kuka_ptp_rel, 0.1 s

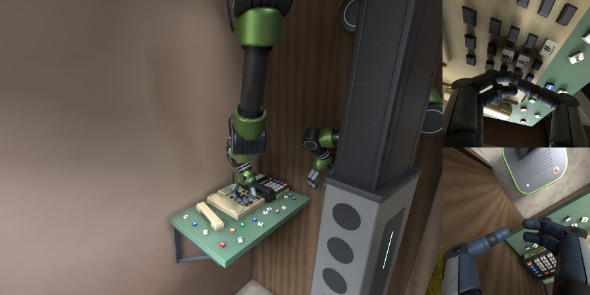R joints -18 -42 119 -31 -103 -51, 154 -255 928, 0 0 -100, 36 93 0, 18, tips 0 -18 130, 12 17 131, -12 17 130. L joints -34 12 60 25 -101 57, 371 -3 844, -1 18 -98, -93 -36 -5, 1, tips 0 10 129, 12 -13 132, -12 -4 129. Torso joints 826. Base. Camera -318 615 1392, 77 -56 -30, -59 -81 0

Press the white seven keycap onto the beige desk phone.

R: GRIP(18.3)
L: PTP_REL {A1 -0.02, A2 -0.02, A3 -0.08, A4 0.00, A5 0.11, A6 -0.03}
L: GRIP(0.0)
